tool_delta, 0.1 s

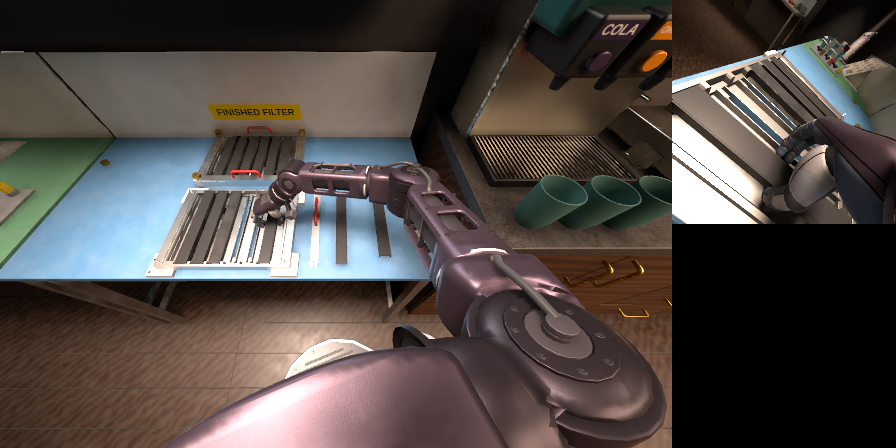R -193 547 373, -1 100 1, -100 -1 0, 36, tips 12 15 105, 20 63 105, 5 64 106, -9 34 53, -19 33 47. Base. Head -20 56. Camera 575, 0 83 56, 100 0 0

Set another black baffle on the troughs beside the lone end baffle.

R500498485500500500499t500500500i500500500m500500500r500500502l500500500 B500500500 E501500
